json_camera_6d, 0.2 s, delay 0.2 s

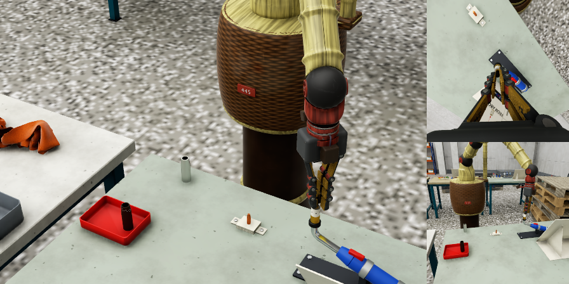R 224 122 1524, 3 82 58, 95 -20 24, 8. Base. Camera 1209, -3 -82 -58
{"arm": {"position": [0.224, 0.122, 1.524], "rotation": [-0.311, -0.540, 0.782, 0.950, -0.204, 0.237], "gripper": 0.008}, "base": [0.000, 0.000, 0.000]}

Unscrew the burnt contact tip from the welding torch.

{"arm": {"position": [0.228, 0.119, 1.528], "rotation": [-0.971, -0.110, 0.212, 0.237, -0.567, 0.789], "gripper": 0.000}, "base": [0.000, 0.000, 0.000]}
